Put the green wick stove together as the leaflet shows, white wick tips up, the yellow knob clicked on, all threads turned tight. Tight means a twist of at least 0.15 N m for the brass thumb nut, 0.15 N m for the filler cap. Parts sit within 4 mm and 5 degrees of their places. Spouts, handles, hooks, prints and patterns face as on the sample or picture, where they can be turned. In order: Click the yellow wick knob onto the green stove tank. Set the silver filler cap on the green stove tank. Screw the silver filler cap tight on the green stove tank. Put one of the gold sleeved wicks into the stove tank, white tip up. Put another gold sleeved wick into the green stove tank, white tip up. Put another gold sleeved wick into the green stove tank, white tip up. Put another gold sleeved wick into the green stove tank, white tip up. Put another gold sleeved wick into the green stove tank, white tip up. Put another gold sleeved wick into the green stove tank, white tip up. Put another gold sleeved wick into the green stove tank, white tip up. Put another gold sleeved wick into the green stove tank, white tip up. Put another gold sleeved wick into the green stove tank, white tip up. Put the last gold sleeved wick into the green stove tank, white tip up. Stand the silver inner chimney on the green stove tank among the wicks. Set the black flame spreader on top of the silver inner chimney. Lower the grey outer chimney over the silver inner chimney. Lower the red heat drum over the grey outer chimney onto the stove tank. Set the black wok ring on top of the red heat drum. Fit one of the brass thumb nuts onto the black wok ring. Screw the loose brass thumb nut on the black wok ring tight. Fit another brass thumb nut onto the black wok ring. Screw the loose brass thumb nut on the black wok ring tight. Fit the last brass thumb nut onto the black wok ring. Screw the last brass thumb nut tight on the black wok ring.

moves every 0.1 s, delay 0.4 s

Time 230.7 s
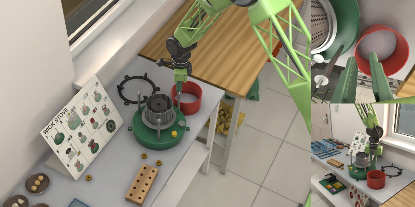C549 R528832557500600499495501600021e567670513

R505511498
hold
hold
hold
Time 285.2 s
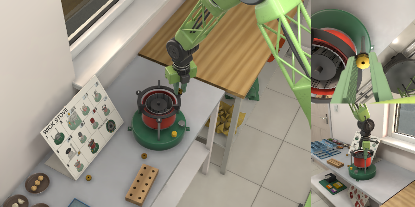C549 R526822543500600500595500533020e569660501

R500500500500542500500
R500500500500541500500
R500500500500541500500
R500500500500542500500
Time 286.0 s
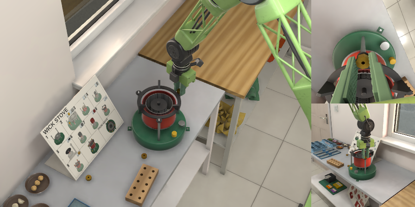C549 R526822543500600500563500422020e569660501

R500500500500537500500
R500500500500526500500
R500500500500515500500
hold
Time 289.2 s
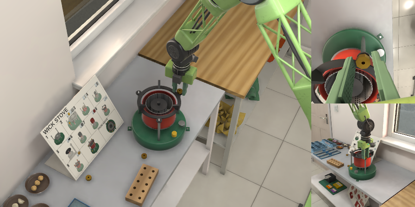C549 R526822543500600500594500465029e569660501

R500500500499459500500
R500500500500459500500
R500500500500458500500
R500500500500458500500
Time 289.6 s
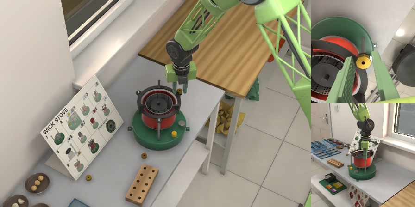C549 R526822543500600500597500525029e569660501

R500501500500459500500
R500500500500459500500
R500500500500459500500
R500500500500459500500
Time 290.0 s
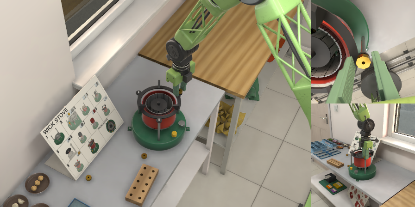C549 R525822543500600500559500581029e569660501

R500499500500458500500
R500500500500458500500
R500500500500459500500
R500500500500459500500
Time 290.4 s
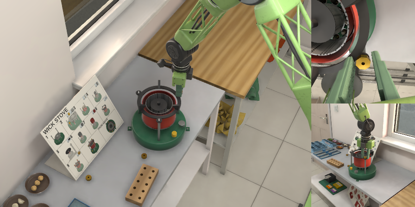C549 R526822543500600500510500600029e569660501

R500500500500459500500
R500500500500459500500
R500500500500459500500
R500500500500458500500
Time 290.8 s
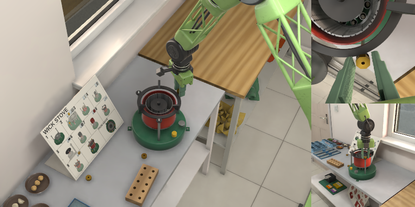C549 R526822543500600500450500587029e569660501

R500500500500458500500
R500500500500459500500
R500500500500460500480
R500500500500471500500
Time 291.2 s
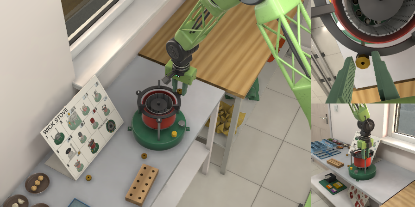C549 R526822543500600500410500543029e569660501

R500500500500485500500
hold
R500500500500499500500
hold
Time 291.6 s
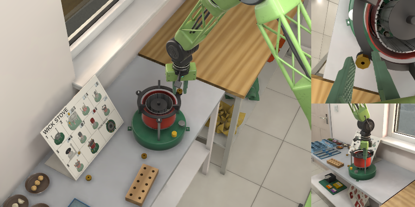C549 R526822543500600500401500485029e569660501

hold
hold
hold
R500500500500517500500
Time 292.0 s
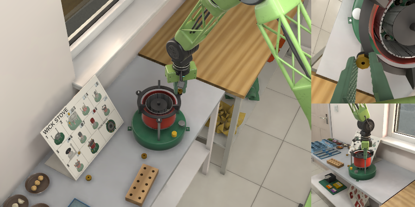C549 R526822543500600500403500478021e569660501

R500500500500534500500
R500500500500541500500
R500500500500542500500
R500500500500542500500
R500500500500542500500
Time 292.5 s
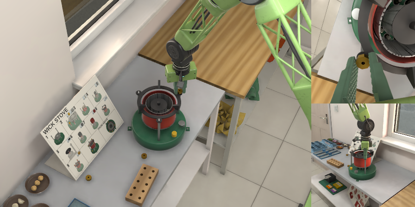C549 R526822543500600500401500487020e569660501

R500500500500542500500
R500500500500542500500
R500500500500542500500
R500500500500542500500
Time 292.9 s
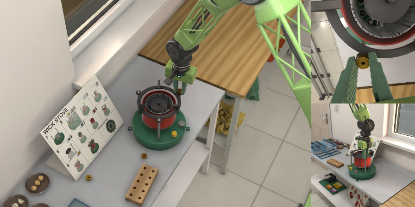C549 R526822543500600500411500546020e569660501

R500500500500542500500
R500500500500540500500
R500500500500531500500
R500500500500521500500
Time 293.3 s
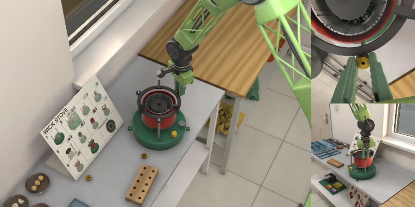C549 R526822543500600500455500589020e569660501

R500500500500491500500
hold
hold
hold
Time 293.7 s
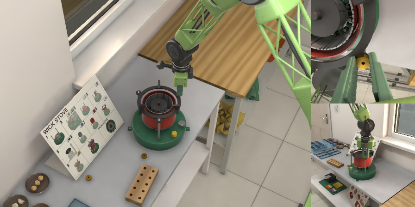C549 R526822543500600500507500600020e569660501

hold
R500500500500510500500
R500500500500520500500
R500500500500517500500
hold
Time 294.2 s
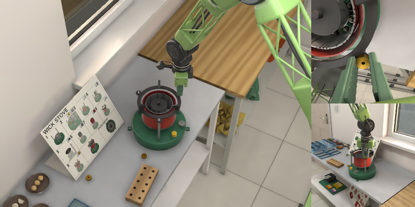C549 R526822543500600500500500600020e569660501

R500500500500503500500
hold
R500500500500502500511
hold
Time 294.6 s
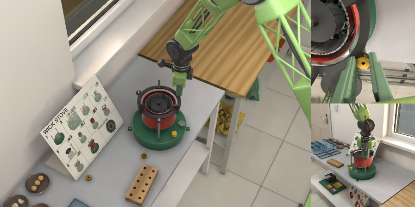C549 R526822543500600500517500599021e569660501

hold
hold
R500498500
R499491499500503500500
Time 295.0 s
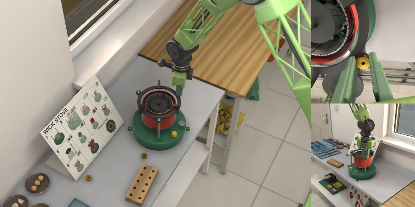C549 R526822543500600500519500598025e569660501

R496483496500508500507
R484483485500518500500
R471488474500528500500
R462496466500533500500
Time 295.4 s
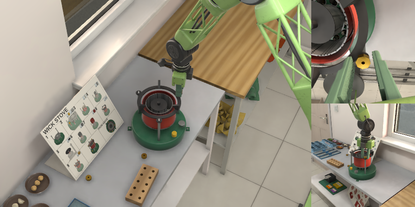C549 R526821543500600500520500598032e569660501

R461500464500534500500
R460503462500534500500
R461504460500533500500
R466503458500533500500
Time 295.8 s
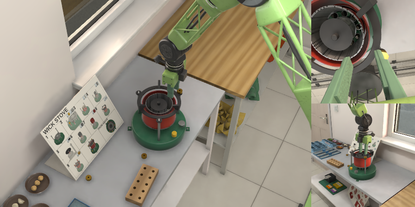C549 R517815535500600500549500587039e568657494

R471504457500532501500
R478509455500531501500
R486518455500529500500
R493532465500522500500
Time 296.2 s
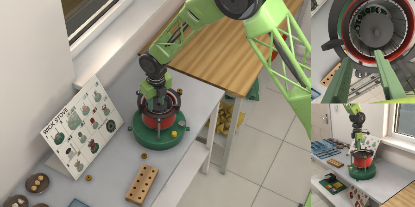C549 R501816518501600500585499553039e557658483

R496546478499513501500
R498554489499506500500
R500555496500503500500
R500554499
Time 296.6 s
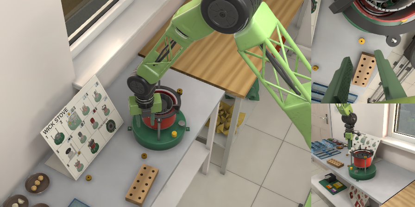C549 R493822500500600501599499512039e548660472

R500552500
R500541500
R500527500
R500513500
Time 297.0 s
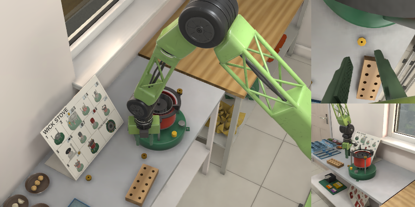C549 R492845495500600500600500503039e535673474

R500505500
hold
hold
R499505501
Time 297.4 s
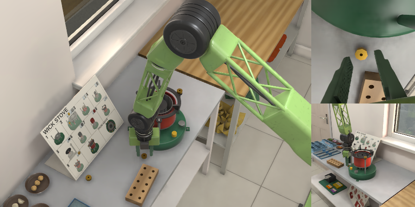C549 R492860495500600500600500503039e526687479

R499509501
R498511501
R499509500500501500500
R499506500
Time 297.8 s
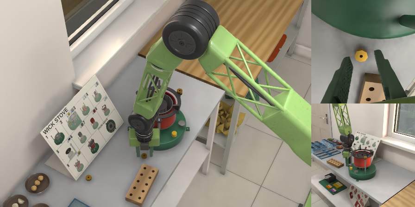C549 R492861495500600500600500503039e525688479

R500503500
hold
R500500500500500500471
hold
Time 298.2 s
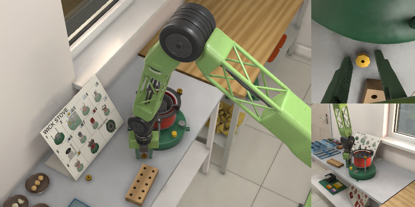C549 R491865496500600500600500502039e524691480

R500500500
hold
hold
hold
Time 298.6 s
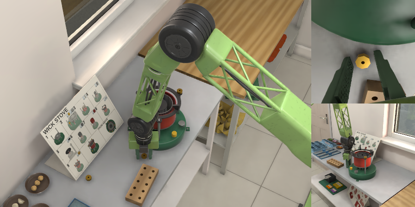C549 R491865496500600500600500502033e523692480

hold
hold
R500490500
R500477500
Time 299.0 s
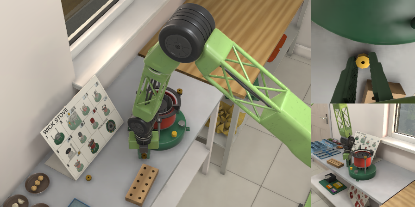C549 R491865496500600500600500502020e523692480

R500461500
R500451500500499500500
R501444501499497500500
R501444501499493500500
R502450503500482499500
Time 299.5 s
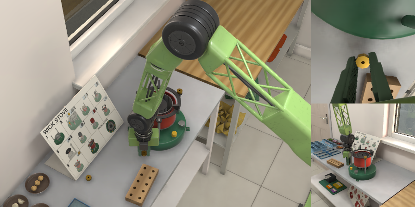C549 R492859496500600500600500502020e525688479

R504457504500471499500
R506467505500466500500
R506475505500465500500
R506482505500465500500
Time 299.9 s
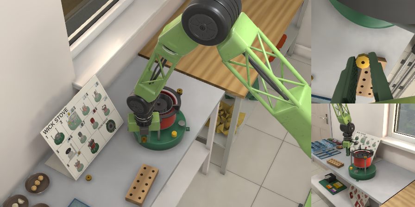C549 R492836496500600500599500511020e537671474

R505486505500465500500
R505488505500465500500
R505489504500464500500
R506491505500464500500
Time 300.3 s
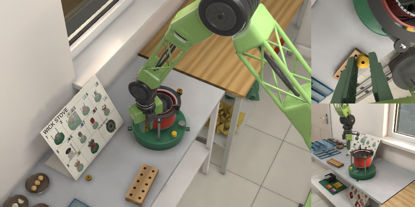C549 R494822498500600500582500557020e547661471

R506493505500465499500
R506494505500465499500
R505494505500464500500
R505494505500464500500
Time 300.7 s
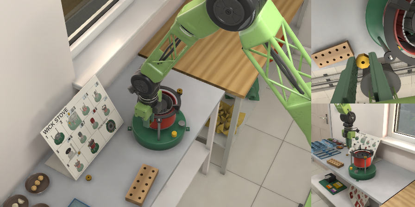C549 R497817500500600500536500593020e552656471

R505495505500465500500
R505496504500465500500
R506496504500464500500
R505496504500464500500
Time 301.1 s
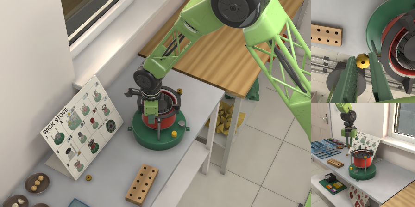C549 R499815502500600500491500600020e554655472

R505497505500465500500
R505497505500465500500
R505498504500464500500
R505498503500464500500
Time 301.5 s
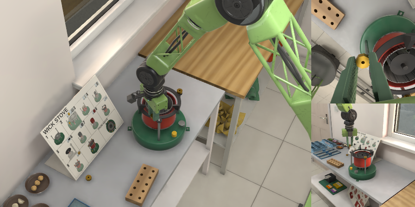C549 R501813504500600500437500577020e557653473

R504499503500465500500
R504499503500465500500
R503500503500464500500
R503500503500464500500
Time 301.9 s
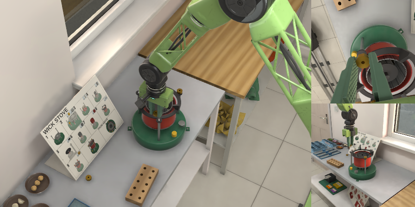C549 R503812506500600500409500541020e558653473

R503501503500465500500
R503503502500465500500
R502504501500467500500
R501504501500474500500
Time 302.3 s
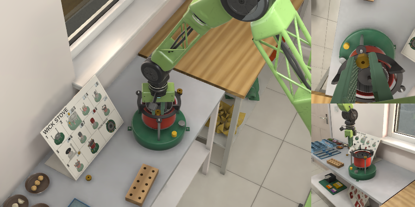C549 R505811507500600500401500490020e559652474

R500503501500482500500
R500502500500490500500
R500501500
hold
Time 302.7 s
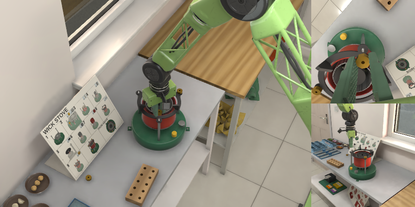C549 R506813508500600500417500444020e559652475

hold
hold
R500505500
R500511500
R500514500
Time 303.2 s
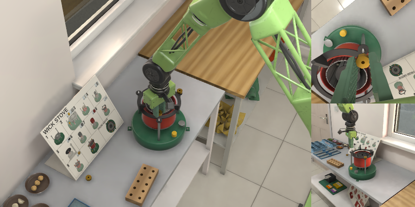C549 R506814508500600500425500434020e559653476

R500512500
R499508500
R499506500
R500505500
R501504500
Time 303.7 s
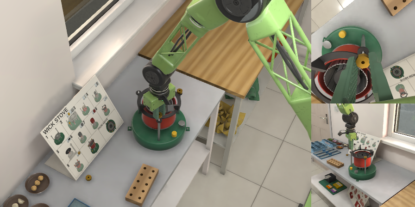C549 R506817508500600500425500434020e557655477

R500503500
hold
hold
R500500500500517500500
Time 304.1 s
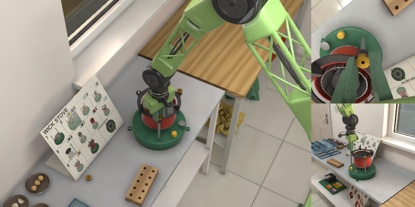C549 R505820508500600500425500434020e555657478

R500500500500534500500
R500500500500542500500
R500500500500542500500
R499500500500542500500
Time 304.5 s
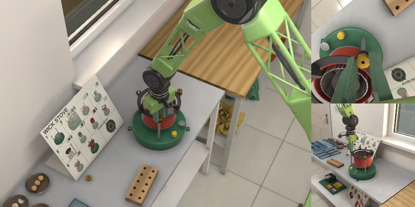C549 R506821508500600500425500434020e555657478

R499500500500542500500
R499500500500542500500
R499500500500542500500
R499500500500542500500
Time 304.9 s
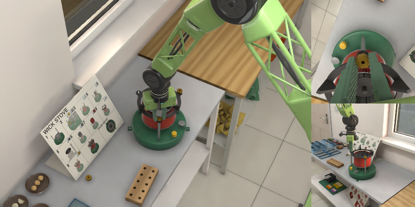C549 R506821508500600500401500484020e555657478

R499500500500542500500
R499500500500542500500
R499500500500542500500
R499500500500542500500
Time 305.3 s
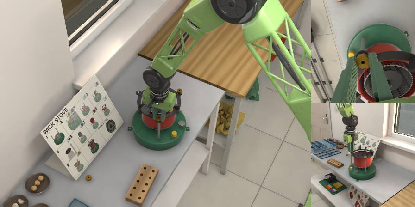C549 R506821508500600500410500544020e555658478

R499500500500542500500
R499500500500542500500
R499500500500542500500
R499500500500542500500
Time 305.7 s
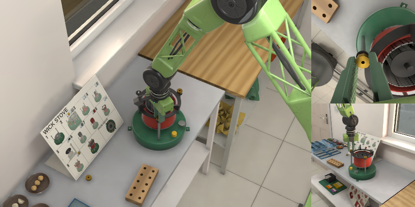C549 R506821508500600500453500588020e555657478

R499500500500542500500
R499500501500542500500
R499500501500542500500
R499500501500542500500
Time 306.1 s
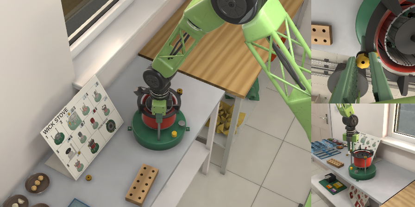C549 R506821508500600500513500599020e555657478

R499500501500542500500
R499500501500542500500
R499500501500542500500
R499500501500542500500
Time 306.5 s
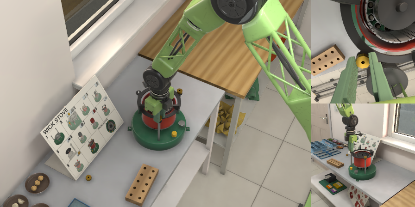C549 R506821508500600500568500573020e555657478

R499500501500542500500
R499500501500542500500
R499500501500542500500
R499500501500542500500
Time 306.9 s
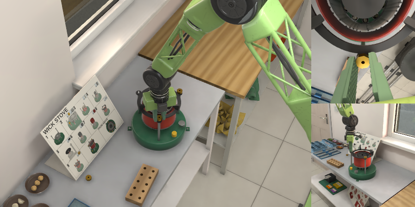C549 R506821508500600500598500520020e555657478

R500500501500542500500
R500500501500542500500
R500500501500542500500
R500500501500542500500
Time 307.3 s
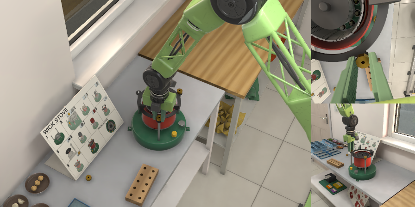C549 R506821508500600500591500459020e555658478

R500500501500542500500
R500500501500541500500
R500500500500532500500
R500500500500520500510
